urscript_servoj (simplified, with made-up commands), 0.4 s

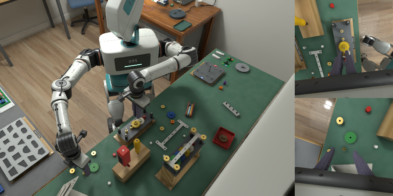R joints 102 29 -103 39 102 -93 55, 623 -346 61, -1 0 -100, 71 70 0, 65. L joints 117 4 -98 78 -62 90 15, 433 -40 138, 0 0 -100, -84 -54 0, 11. Torso joints 223. Base. Camera 1070 -160 1029, -63 17 -76, 24 97 2
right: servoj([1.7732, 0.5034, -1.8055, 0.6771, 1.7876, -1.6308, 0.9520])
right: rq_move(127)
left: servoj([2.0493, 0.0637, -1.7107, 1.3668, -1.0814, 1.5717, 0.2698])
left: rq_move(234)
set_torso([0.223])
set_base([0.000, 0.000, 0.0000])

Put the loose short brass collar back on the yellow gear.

right: servoj([1.7630, 0.5108, -1.8192, 0.6915, 1.7928, -1.6023, 1.1673])
left: servoj([2.0172, 0.0346, -1.7292, 1.3526, -1.1073, 1.5358, 0.2755])
left: rq_move(255)
set_torso([0.224])
set_base([0.000, 0.000, 0.0003])
